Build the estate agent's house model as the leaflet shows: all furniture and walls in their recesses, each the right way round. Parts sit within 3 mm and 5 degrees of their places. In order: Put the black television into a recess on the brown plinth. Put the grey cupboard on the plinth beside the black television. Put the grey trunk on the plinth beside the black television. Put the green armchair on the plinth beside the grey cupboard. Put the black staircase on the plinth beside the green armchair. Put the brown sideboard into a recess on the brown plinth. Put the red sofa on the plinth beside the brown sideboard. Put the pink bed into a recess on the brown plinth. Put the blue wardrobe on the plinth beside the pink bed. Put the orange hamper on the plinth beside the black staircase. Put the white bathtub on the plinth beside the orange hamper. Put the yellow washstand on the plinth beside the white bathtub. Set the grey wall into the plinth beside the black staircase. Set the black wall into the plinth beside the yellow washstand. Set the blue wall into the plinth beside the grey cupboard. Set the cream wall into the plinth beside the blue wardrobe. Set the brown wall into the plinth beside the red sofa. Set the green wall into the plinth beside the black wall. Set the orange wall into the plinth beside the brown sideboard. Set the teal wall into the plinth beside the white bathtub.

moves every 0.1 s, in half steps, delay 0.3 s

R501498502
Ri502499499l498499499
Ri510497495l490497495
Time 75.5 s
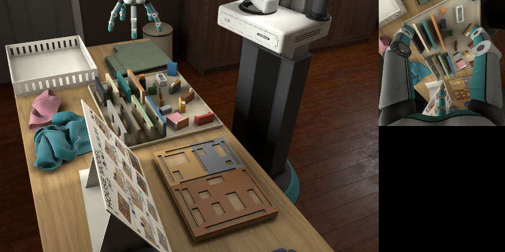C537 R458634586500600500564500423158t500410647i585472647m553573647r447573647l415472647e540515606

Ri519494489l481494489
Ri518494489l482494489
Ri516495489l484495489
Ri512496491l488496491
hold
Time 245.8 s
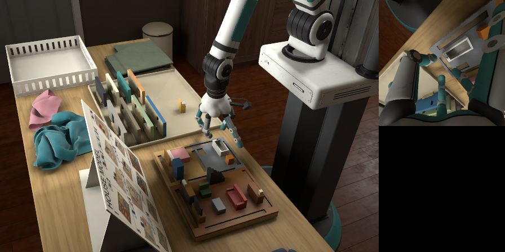C537 R527692516504600508407507464044t500470647i612463629m518525647r482524647l389464631e565539535

R444498610495508504500
R444498610495508504500
R446500606497506502500
R450500598498506504500
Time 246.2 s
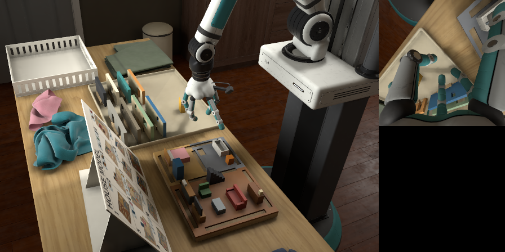C537 R514692540503600503405503469043t500470647i612463629m517524647r483523647l389464631e560540548

R460498579498506504500
R473498559500504503500
R484502535
R492506516
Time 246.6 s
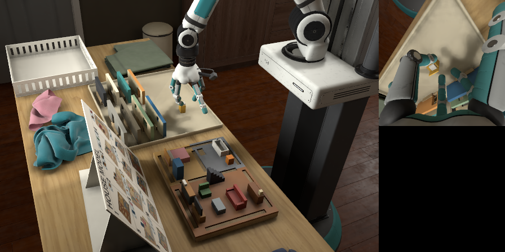C537 R504692560501600500404501474042t500470647i612463629m517524647r483523647l389464631e555542559

R497506505
hold
hold
R503498500498500501500
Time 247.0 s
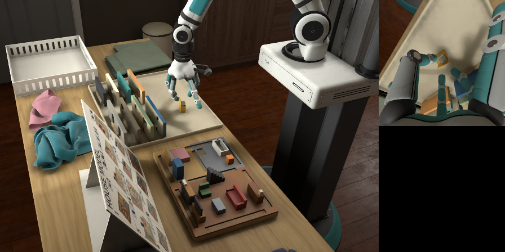C537 R501694565500600500403500474042t500470647i612463629m517524647r483523647l389464631e553543561

hold
hold
hold
hold
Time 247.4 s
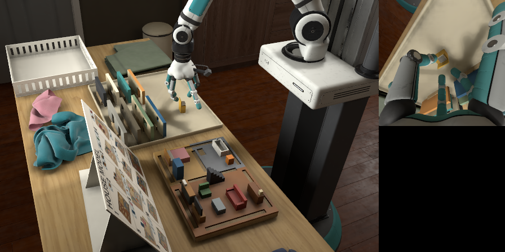C537 R501694565500600500403500474042t500470647i612463629m517524647r483523647l389464631e553543561

hold
R503498500
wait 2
R503510500t500502500m499498500r501498500
R503520500t500505500m497496500r503496500
R503518500
R501510502t500503499i499500501m498497499r502497499l499500499
R503514500t500501500i501500500m499499500r501499500l498499498
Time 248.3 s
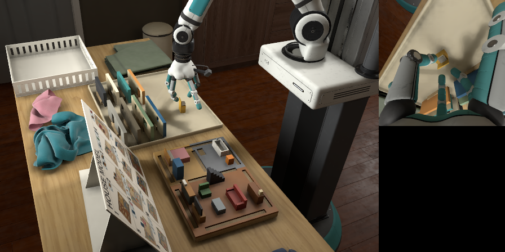C537 R501695565500600500403500474041t500471647i612463629m517523647r483523647l389464631e552545561

R504522502l497499497
R503526500l497499497
R501524502
R503518500
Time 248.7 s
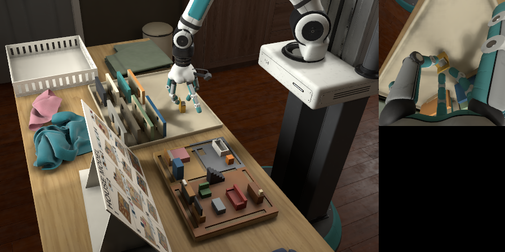C537 R501699565500600500403500474033t500475646i613463629m514520646r486520647l389464631e549547562

R501508502
R501502502
hold
hold
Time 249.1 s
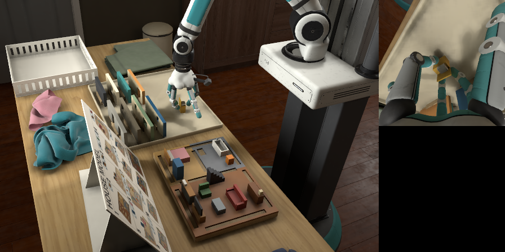C537 R501704565500600500403500474033t500475647i612464630m514520647r486520647l388464630e546549562

Rt500502500m499498500r501498500l499500499
Rt500505500m497496500r503495500
Rm497496500r503495500
Rt500505500m497495500r504495500
Rt500505500m497495500r504495500
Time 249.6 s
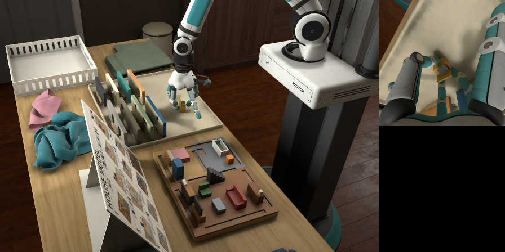C537 R501704565500600500403500474029t500477647i612464630m514518647r487518647l389464631e546550562

Rt500505500m496495499r504495499
Rt500502498m498498498r502497498
Rt500506496i499500501m497495496r503495496l500500499
Rt500510494i496501504m496493495r504492494l503501503
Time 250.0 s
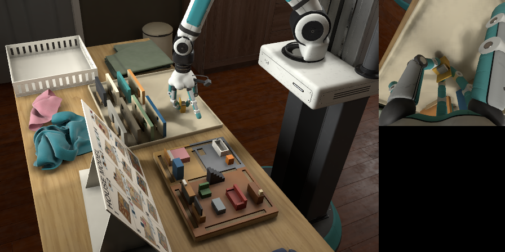C537 R501704565500600500403500474020t500481648i612464630m511515648r490514648l389464631e546549562

Ri493502506l506502505
Rt500510495i493502506r504493496l506502505
R503490500i494502505m497494497l506502504
R503478498i494502504r503493497l505501504
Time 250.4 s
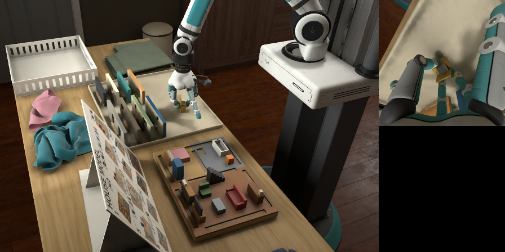C537 R501704565500600500403500474018t500482646i609465633m509513646r491513646l393465635e546550562

R504462489m498494497l504501503
R506452475i497501502m498493497r503492496l505502503
R514464453500498500500i494502503l502501501
R520482431500496500500
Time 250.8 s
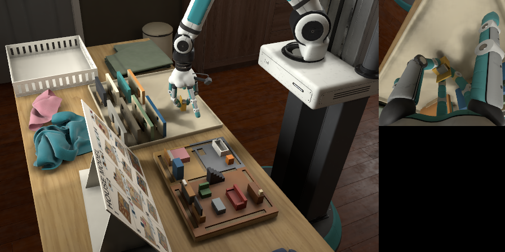C537 R502700564500600500403500475018t500482646i601467639m509514646r491513647l399467639e549547561

R522494409500494500500i494502503r502492496l503501502
R527498395500494500500i494502503l505501503
R531498387500492500500
R530498385499492498500i496501502m498493497l502500501
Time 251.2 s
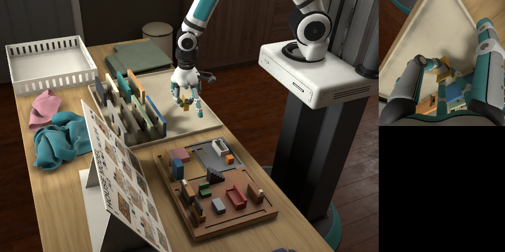C537 R505695550500600500404500472017t500482646i595469642m509513646r491513646l402468641e554543553

R530500385497494500500
R531500387497494500500
R530498393497492500500
R526498401497492500500m499493497r501491496l501501500
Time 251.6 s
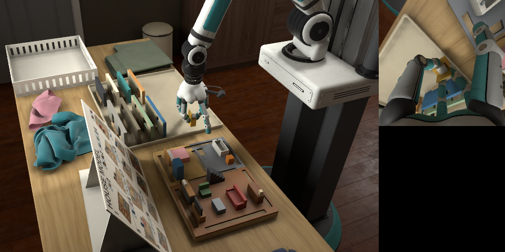C537 R512695524500600501406500467017t500482646i590471645m509513646r491513646l406469643e558542540

R520500421
R514500443499498498500
R508504468l503501501
R505508486
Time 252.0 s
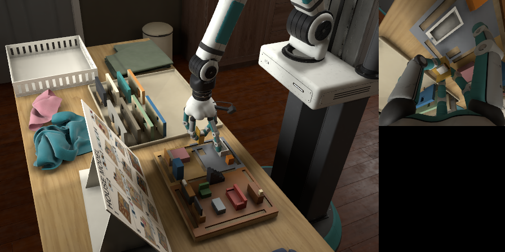C537 R518695503500600501407500463017t500482646i590471645m509513646r491513646l407470644e561544530

R502506496498498501500
R500500500
hold
hold
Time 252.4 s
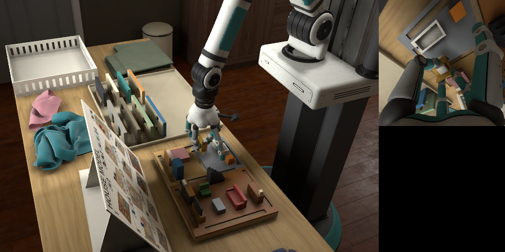C537 R519696498500600500408500462017t500482646i590471645m509513646r491513646l410471645e560545527

hold
Rt500511494m500493497r501491496
R500498503
hold
R500498503
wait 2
R500502503500500497500
R500506503501500494500
R500508503501500494500m501493497r500491496
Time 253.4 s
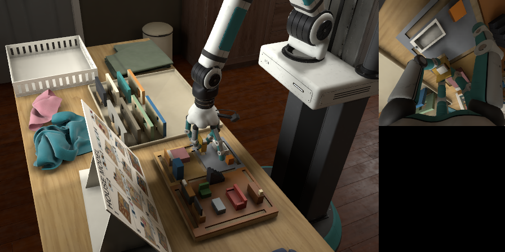C537 R518696498500600500408500461017t500482646i590471645m510513646r491513646l410471645e560545527

R501506504499498496500
hold
R501500502500500500500
hold
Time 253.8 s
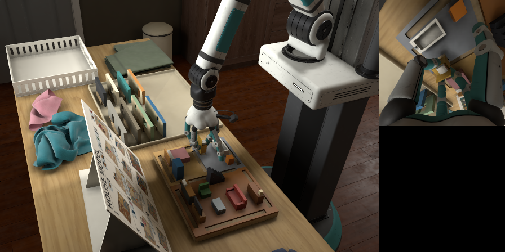C537 R518698498503600501408503461018t500482646i590471645m510513646r490513646l410471645e558547526

hold
R500498503
R500500503
hold
